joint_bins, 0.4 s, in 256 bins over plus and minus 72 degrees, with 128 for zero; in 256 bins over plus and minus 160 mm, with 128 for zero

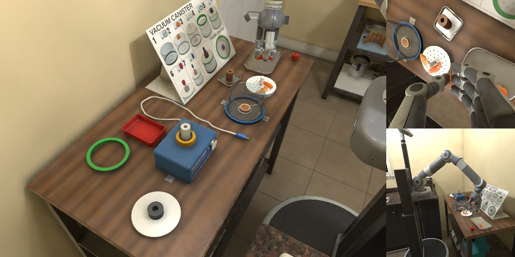R joints 21 50 -22 87 6 76 -10, 530 -284 103, -12 27 -95, 40 -87 -30, 0, tips 0 -12 175, 30 9 177, 0 10 177, -30 11 177. Torso joints 857. Base. Camera 246 751 776, 35 -59 -73, -86 -51 0

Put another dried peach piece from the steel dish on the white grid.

125 125 135 131 110 133 103 0 128 128 128 128 128 128 128 128 128 128 128 128 128 128 128 128
